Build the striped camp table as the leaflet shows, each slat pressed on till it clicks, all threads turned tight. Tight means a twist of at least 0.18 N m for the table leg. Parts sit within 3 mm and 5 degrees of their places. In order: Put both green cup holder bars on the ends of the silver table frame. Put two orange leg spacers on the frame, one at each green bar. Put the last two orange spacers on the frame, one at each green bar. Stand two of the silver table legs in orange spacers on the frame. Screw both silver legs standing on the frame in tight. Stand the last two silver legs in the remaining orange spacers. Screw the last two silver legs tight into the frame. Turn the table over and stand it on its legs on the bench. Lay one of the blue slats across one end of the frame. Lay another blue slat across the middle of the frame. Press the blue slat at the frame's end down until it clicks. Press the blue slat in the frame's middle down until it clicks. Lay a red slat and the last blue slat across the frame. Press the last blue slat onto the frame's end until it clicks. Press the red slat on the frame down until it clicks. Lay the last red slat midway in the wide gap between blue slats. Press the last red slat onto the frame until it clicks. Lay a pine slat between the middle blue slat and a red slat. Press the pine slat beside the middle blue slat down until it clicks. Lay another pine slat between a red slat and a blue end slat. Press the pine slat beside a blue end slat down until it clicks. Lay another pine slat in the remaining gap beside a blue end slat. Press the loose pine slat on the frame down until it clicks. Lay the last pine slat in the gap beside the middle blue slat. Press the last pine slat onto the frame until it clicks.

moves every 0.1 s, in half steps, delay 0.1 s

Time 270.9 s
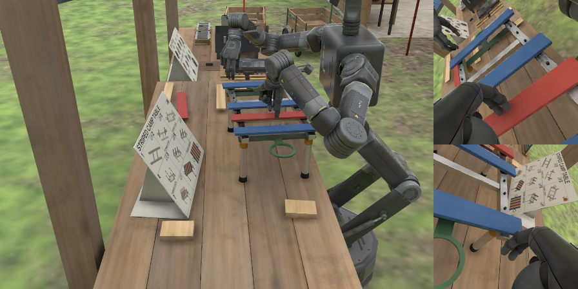C530 R512674702501600507460507408059t515510625i524584626m506584626r490540566l479539559e563664769 L546668594500599490508490401059t515490624i524416625m506416625r490460566l478461560e589658529

R398576561497552505500
R398578561497552505500
R398578561497552505500
R397576559497552505500
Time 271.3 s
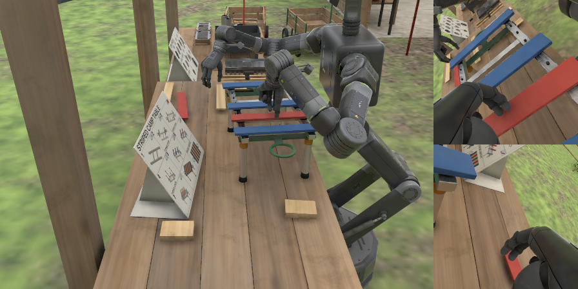C530 R489690715501600504429503430059t515510625i524584626m506584626r490540566l479539559e566670769 L546668594500599490508490401058t515490624i524417625m506416625r490460566l478461560e589658529

R397574554497552505500
R396576553497552505500
R402576546497550505500
R417574536498548503500
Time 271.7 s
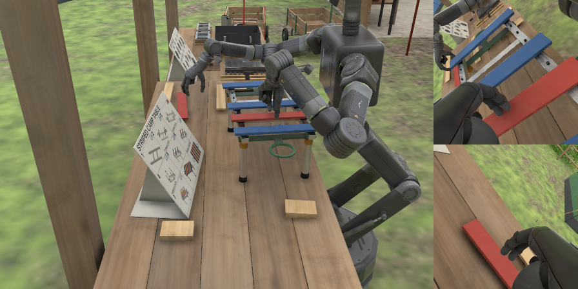C530 R466707728500600501407500462059t515510625i524584626m506584626r490540566l479539559e561674761 L546668594500599490508490401058t515490624i524417625m506416625r490460566l478461560e589658529

R446556522500536504500 L503498499
R472532509500524504500
R489516503
R496508502
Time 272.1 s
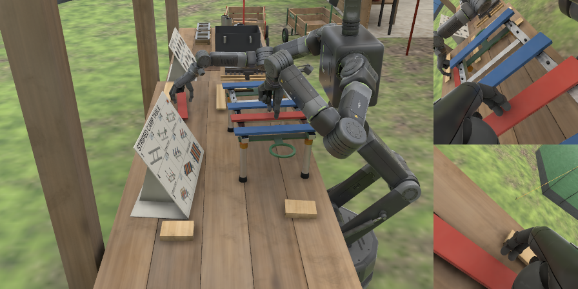C530 R453719733498600499401498489059t515510625i524584626m506584626r490540566l479539559e555675752 L546668594500599490508490401058t515490624i524417625m506416625r490460566l478461560e589658529

hold
R500500500
hold
hold
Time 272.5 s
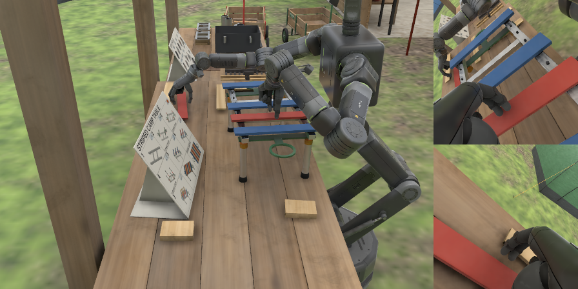C530 R453721733498600499401498490059t515510625i524584626m506584626r490540566l479539559e555675751 L546668594500599490508490401058t515490624i524417625m506416625r490460566l478461560e589658529

hold
hold
R502512501500502500500t500505500i500495500m500494500
R503524502t500511500i500489500m500489500
R504518500t500511500i500488500m500488500
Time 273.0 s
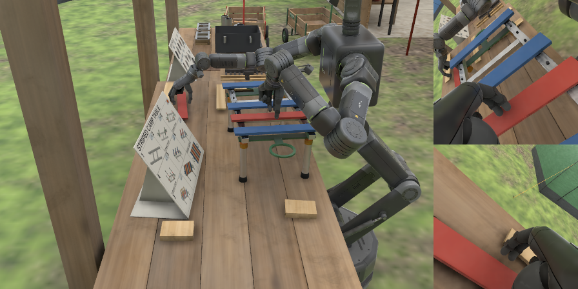C530 R453722733498600500400498490057t515511625i524583626m506582626r490540566l479539559e555676750 L546668594500599490508490401058t515490624i524417625m506416625r490460566l478461560e589658529

Rt500511500i500493500m500494500
Rt500501499i500499499m500499499
R502500501t501509498i499497499m500496498r500501498l500500499
Rt501515497i499493499m500492498r500500497l500500497
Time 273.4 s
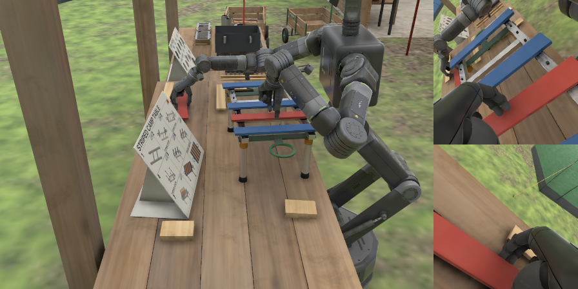C530 R453724733498600500400498491042t515518625i524575626m506575626r490540566l479539559e555677750 L546668594500599490508490401058t515490624i524417625m506416625r490460566l478461560e589658529

Rt501517497i499492499m500492498r500500497
Rt501518497i499491499m499491498r500500497l501501497
Rr500500497
R502492501i499491498r500500497l501501498
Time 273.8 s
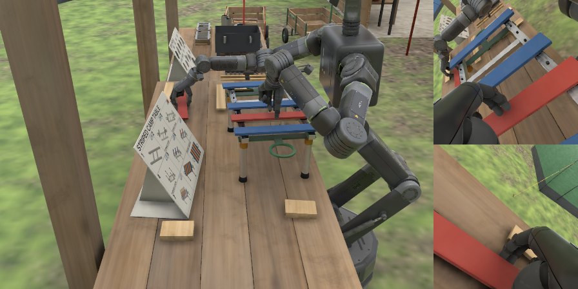C530 R453724733498600500400498491040t515519624i524574625m506574625r490540563l479540556e555677750 L546668594500599490508490401058t515490624i524417625m506416625r490460566l478461560e589658529

R502482501r500500497l500500498
R503454499500490500500
R506424497500480500500r500501497l500500498e494468522
R512394491500466500500
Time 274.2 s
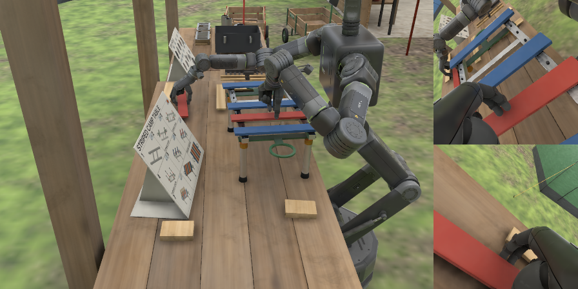C530 R453720733498600500401498488040t515518624i524573625m506574625r490540559l479540554e555675751 L546668594501599490508490401058t515490624i524417625m506416625r490460566l478461560e589658529

R522376482500454500500
R533372471498446499500r500501499l500501499
R545380461498446499500
R559392449498446499500
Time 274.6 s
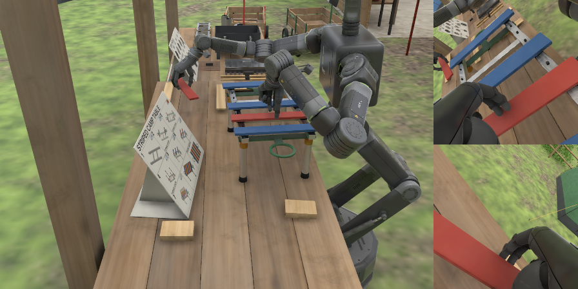C530 R457696729498600499409498458040t515518624i524573625m506573625r490541557l479541552e553666756 L546668594500599490508490401058t515490624i524417625m506416625r490460566l478461560e589658529

R572402438498444499500r500501499l500501499
R585420429497444498500
R590434423497444498500
R596446417497444498500
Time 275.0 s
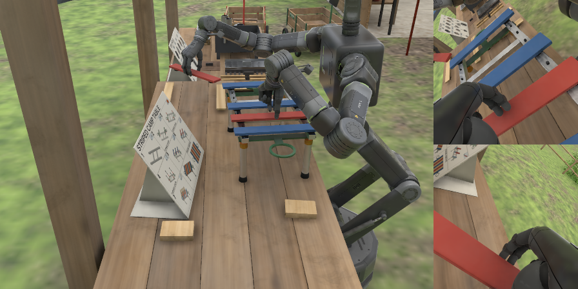C530 R472675716499600497434497425040t515518624i524573625m506573625r490542556l478542551e553661758 L546668594501599490508490401058t515490624i524417625m506416625r490460566l478461560e589658529

R599456412498444499500e493498492
R602466411498446499500e492500486
R603472409498446499500
R603478409498448499500
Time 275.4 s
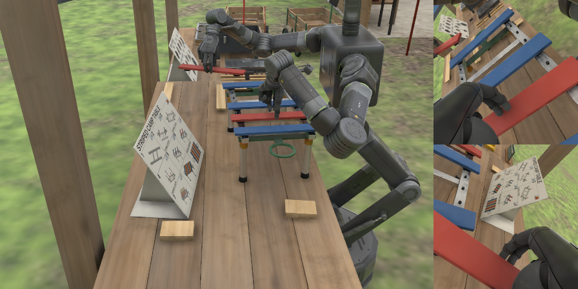C530 R493666698500600497470497405040t515518624i524573625m506573625r490542556l478542551e552661757 L546668594501599490508490401058t515490624i524417625m506416625r490460566l478461560e589658529

R603484409498452499500
R602486406498466499500
R603492405501478498500
R602500406503490499500
